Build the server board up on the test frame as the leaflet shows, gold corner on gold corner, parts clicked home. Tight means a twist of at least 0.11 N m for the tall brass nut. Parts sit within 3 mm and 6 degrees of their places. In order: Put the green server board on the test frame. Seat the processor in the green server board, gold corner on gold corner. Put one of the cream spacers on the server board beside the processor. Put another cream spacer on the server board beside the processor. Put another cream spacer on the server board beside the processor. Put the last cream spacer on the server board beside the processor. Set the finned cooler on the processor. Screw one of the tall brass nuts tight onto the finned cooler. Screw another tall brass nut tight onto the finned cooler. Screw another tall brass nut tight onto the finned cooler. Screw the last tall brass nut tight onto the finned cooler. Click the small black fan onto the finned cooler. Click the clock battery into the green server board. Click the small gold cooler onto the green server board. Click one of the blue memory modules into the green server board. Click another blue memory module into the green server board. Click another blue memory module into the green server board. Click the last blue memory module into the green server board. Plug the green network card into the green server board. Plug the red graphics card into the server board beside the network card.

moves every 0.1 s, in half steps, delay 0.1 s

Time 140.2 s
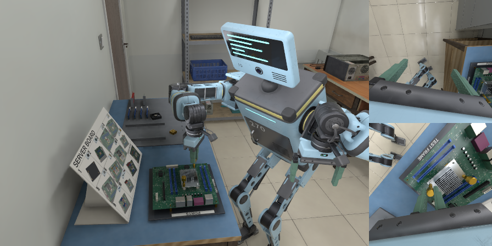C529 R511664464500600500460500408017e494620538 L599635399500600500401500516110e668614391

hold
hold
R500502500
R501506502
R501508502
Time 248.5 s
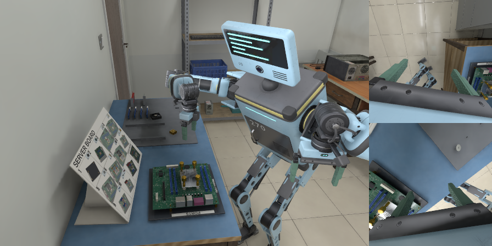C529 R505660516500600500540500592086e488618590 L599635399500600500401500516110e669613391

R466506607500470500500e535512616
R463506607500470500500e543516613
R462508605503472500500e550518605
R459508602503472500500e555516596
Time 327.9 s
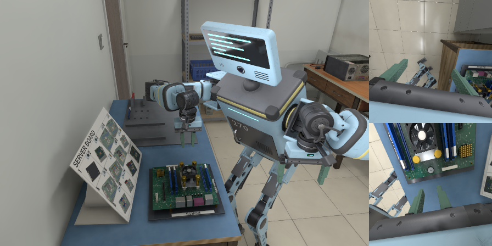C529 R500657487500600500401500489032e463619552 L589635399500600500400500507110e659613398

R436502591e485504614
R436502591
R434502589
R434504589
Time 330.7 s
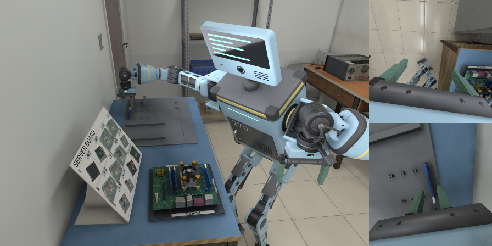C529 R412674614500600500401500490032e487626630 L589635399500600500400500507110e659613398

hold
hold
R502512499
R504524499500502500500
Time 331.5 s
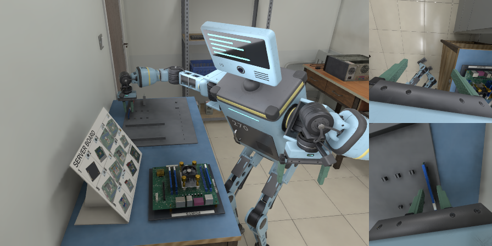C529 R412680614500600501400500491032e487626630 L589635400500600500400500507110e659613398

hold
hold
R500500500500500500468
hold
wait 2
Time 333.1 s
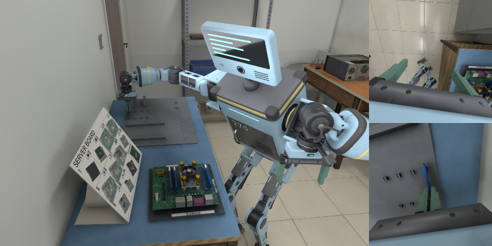C529 R412677614500600500400500491005e487626630 L589635399500600500400500507110e659613398

R509452486
R523436472
R542438450
R557448432499500498500
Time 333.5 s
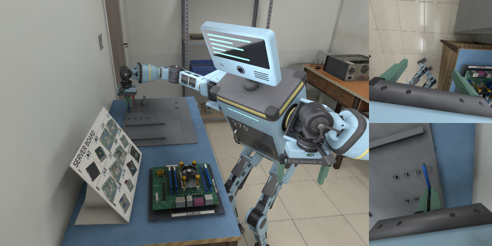C529 R415668611500600501400500491005e488625631 L589635400500600500400500507110e659613398

R563460421
R566472418e507504505 Le499500498
R567478415e501506502
R567482415e495502497
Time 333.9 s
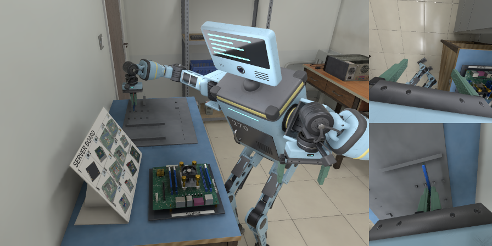C529 R430658593499600500400499491005e491625633 L589635399500600500400500507110e659613398

R568488411
R568490411
R566492411
R567492410499498496500
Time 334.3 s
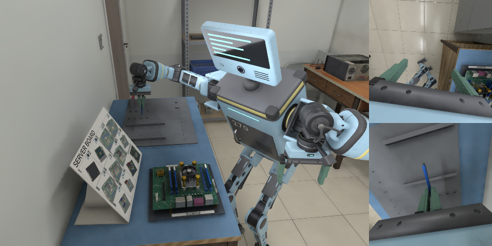C529 R444655574499600500400499491005e488625631 L589635399500600500400500507110e659613398

R567492410
R566490408
R564490409
R564492409
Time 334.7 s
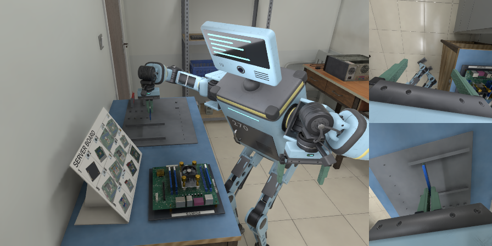C529 R458653554501600500401501490005e479624621 L589635400500600500400500507110e659613398

R563492408e451488429 Le500502500
R563492408e453484422
R563490408e455484412
R560490410
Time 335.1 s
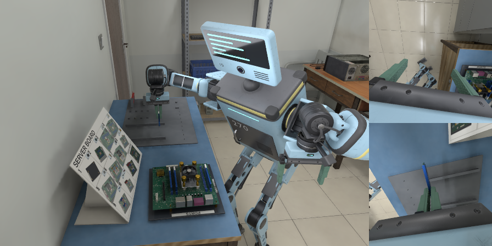C529 R472652534501600500401501490005e468622603 L589635399500600500400500507110e659613398

R560490410500500497500
R560492408
R559492406e482470394 Le500502500
R559492406e493456397
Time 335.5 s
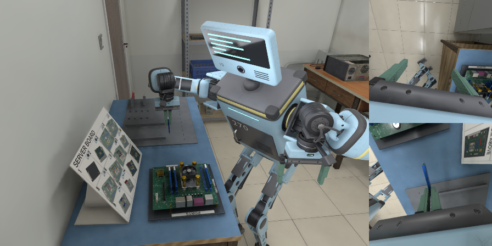C529 R485650514502600501401502490005e462617580 L589635400500600500400500507110e659613398

R559490409e500462397
R557490407
R556494406
R556498406
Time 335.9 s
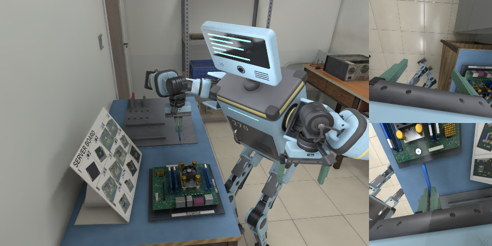C529 R497647493502600501401502490005e463611556 L589635400500600500400500507110e659613398

R556500406499498498500
R556506406
R552518407e539496408
R550530408e543502412
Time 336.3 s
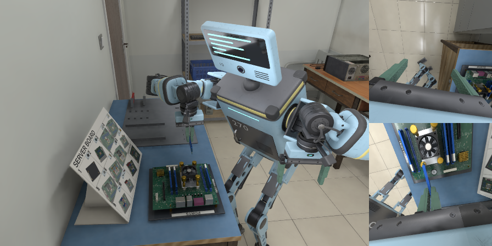C529 R509648473503600501401503489005e470610533 L589635399500600500400500507110e659613398

R545544418e539512426
R537560430e536526434
R524562452
R513558475
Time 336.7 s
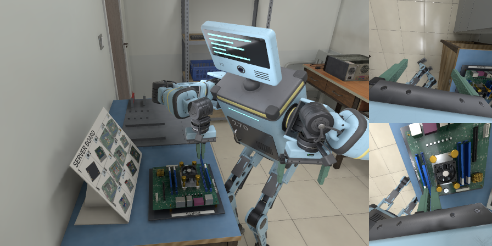C529 R518659456503600501401503489005e478614519 L589635399500600500400500507110e659613398

R505546490
R500530497
R499514498
hold
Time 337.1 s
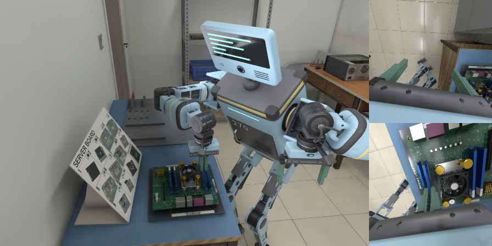C529 R519667453503600500401503489005e478618518 L589635400500600500400500507110e659613398

hold
R498500501
hold
R501502502
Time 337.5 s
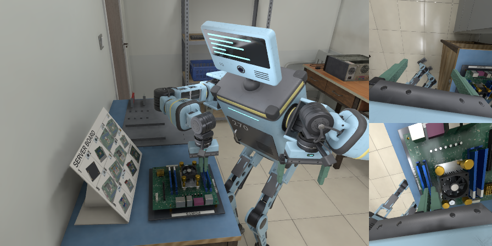C529 R519668453503600500401503489005e478618518 L589635399500600500400500507110e659613398

R501506502501498502500
R500508500
R500508500
R500510500
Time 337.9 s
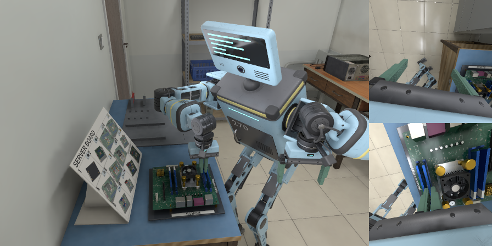C529 R519669454502600501401502488005e478619518 L589635399500600500400500507110e659613398

R500510500
R500510500
R500510500
R498512501
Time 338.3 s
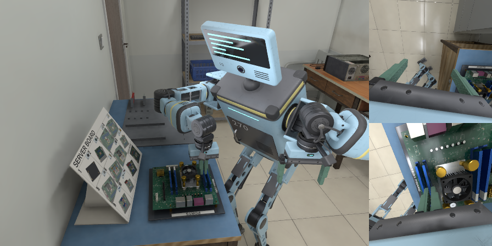C529 R519671453502600501401502488005e478620518 L589635399500600500400500507110e659613398

R498512501
R498516501
R498516501
R498518501
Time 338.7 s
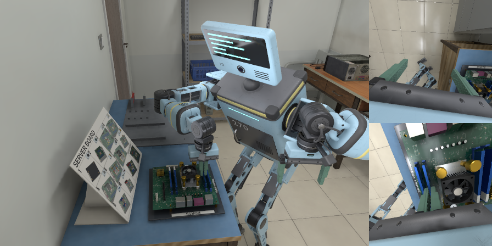C529 R519672453502600500401502488005e478621518 L590635400500600500400500507110e659613398

R498522501
R498526501
R498528501
R498526501
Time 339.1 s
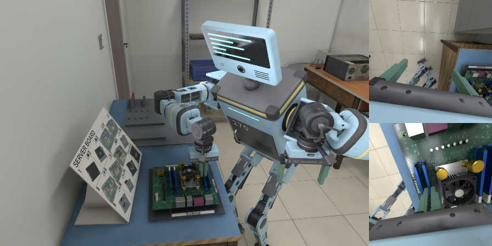C529 R519673453502600501401502488005e478621518 L590635400500600500400500507110e659613398

R498530501
R499500498
hold
R500500500
hold
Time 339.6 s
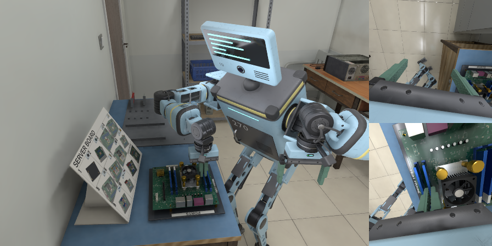C529 R519673453502600501401502488005e478622518 L589635399500600500400500507110e659613398

hold
hold
R498502501500500500510
R498502501500500500505
hold
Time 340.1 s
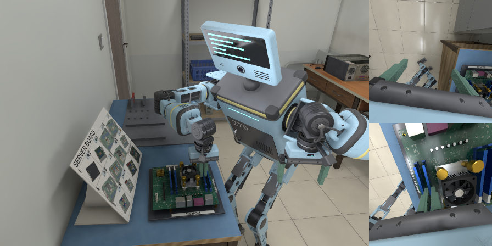C529 R519674453502600501401502489013e478622518 L589635399500600500400500507110e659613398

hold
R500496500
R500490500
R500482500
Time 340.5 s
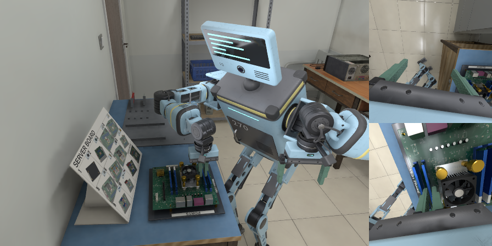C529 R519673454502600501401502489010e478621518 L589635399500600500400500507110e659613398

R500476500
R495466507
R485450519
R471438536
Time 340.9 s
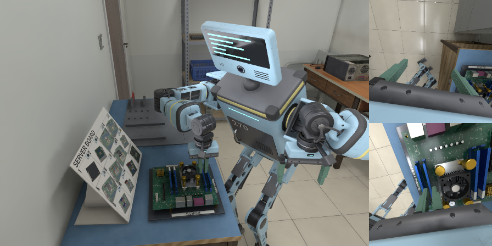C529 R518667455502600501401502489010e477617520 L589635399500600500400500507110e659613398

R454442556
R440452574
R435466584
R435476586501500502500
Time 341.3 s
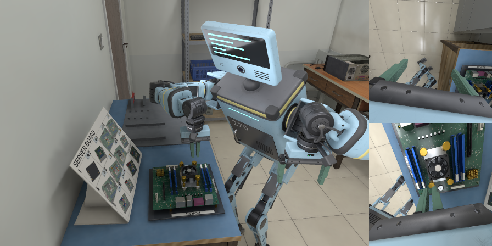C529 R508655468502600500401502488010e468613536 L589635399500600500400500507110e659613398

R436484588
R436490591e473500600
R436494593e479502609
R438498594501502502500
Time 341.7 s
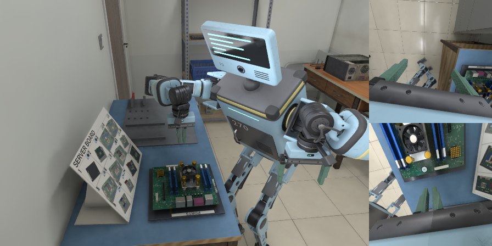C529 R496652485501600500401501489010e463613553 L589635399500600500400500507110e659613398

R438500594
R440502592
R444504594
R444502597e518510612
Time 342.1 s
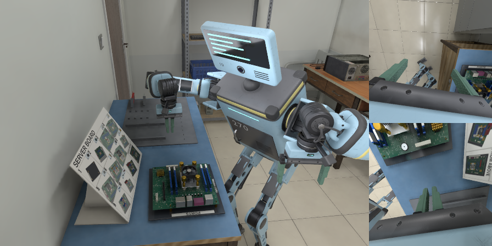C529 R481652509501600501401501489010e462617583 L589635399500600500400500507110e659613398

R444502597500500503500
R445502598
R451502599
R451502599
